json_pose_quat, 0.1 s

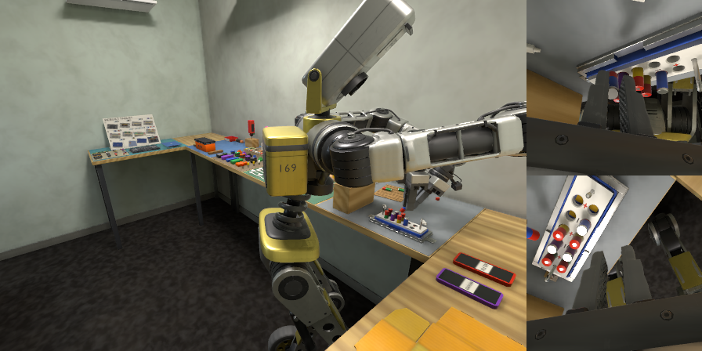R 330 0 120, 1 0 -100, -21 -98 0, 16. L 408 92 75, -54 7 -84, -24 -97 7, 12. Base. Camera -160 -718 498, 4 94 -33, 100 -6 -4
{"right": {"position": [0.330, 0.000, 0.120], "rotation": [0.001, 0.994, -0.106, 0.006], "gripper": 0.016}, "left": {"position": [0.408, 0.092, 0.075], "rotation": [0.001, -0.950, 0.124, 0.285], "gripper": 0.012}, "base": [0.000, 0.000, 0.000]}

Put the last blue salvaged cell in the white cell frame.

{"right": {"rotation": [0.001, 0.994, -0.106, 0.005]}, "left": {"position": [0.394, 0.061, 0.077], "rotation": [0.019, -0.933, 0.091, 0.348], "gripper": 0.000}}
